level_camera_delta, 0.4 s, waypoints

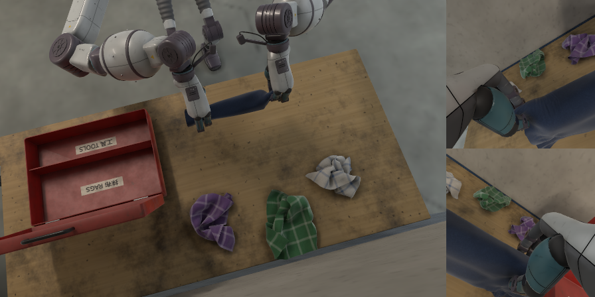R -106 1008 422, -1 100 0, 26 0 -97, 37, tips 20 23 153, 30 81 155, 6 81 155. L 133 995 491, 0 100 -1, -34 1 94, 0, tips 23 -45 154, 31 -65 155, 8 -63 155. Base. Camera 2020, -3 96 29, 100 4 0

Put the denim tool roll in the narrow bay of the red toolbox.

R500499501500500500485t504537490i498477492m500485494 L501499501500500500500t502464485i498521490m499513493 B500490500
